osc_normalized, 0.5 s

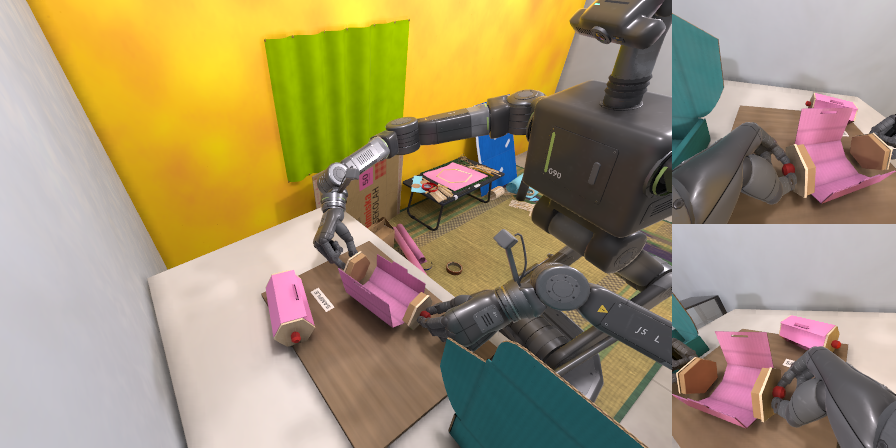R 649 -50 59, -31 66 -68, 91 42 0, 5, tips 15 31 124, 17 58 126, 7 45 62, -10 43 55, -22 42 51. L 560 142 60, 31 -67 -68, -91 -42 0, 6, tips 16 -31 124, 16 -59 125, 7 -45 63, -10 -43 56, -22 -42 51. Base. Camera 820 456 576, -22 -77 -60, -95 32 -6

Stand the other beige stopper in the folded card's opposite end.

[-0.049, 0.095, -0.042, 0.000, 0.000, 0.000, 1.00, 0.007, 0.005, 0.003, 0.000, 0.000, 0.000, 0.000, 0.000, 0.000, 0.000, 0.000, 0.000, 0.000, 0.000, 0.000, 0.044, -0.096, -0.043, 0.000, 0.000, 0.000, 1.00, 0.000, 0.000, 0.000, 0.000, 0.000, 0.000, 0.000, 0.000, 0.000, 0.000, 0.000, 0.000, 0.000, 0.000, 0.000, 0.000, 0.000, 0.000]
